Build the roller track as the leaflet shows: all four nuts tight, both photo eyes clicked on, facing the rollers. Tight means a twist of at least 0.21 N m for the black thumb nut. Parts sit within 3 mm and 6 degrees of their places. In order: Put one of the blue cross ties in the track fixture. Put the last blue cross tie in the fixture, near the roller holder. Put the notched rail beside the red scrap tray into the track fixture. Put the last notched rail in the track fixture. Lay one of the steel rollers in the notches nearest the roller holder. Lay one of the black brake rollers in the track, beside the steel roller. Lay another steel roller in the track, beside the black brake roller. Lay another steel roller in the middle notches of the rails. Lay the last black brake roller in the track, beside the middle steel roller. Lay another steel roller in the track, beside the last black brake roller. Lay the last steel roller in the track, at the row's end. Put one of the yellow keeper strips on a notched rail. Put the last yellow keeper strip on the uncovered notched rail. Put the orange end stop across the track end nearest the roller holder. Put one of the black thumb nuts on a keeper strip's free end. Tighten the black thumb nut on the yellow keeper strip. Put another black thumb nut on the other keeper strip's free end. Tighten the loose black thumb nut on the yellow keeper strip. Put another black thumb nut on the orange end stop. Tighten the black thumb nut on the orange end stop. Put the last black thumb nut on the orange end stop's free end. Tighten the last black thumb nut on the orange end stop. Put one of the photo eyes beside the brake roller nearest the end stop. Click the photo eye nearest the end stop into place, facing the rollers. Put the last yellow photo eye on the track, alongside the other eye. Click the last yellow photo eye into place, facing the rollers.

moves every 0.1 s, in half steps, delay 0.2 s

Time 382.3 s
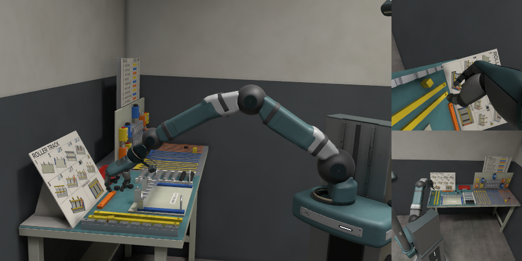C511 R434625591486592537405498468014t515527624i515568626m506544574e546539574

B500500586
R500500497 B500500587
B500500590
B500500591
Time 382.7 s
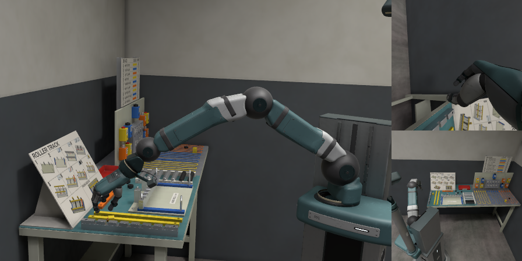C511 R435625544477592533415498447014t515527624i515568626m506544574e548539555

B500500591
B500500591
B500500590
B500500588
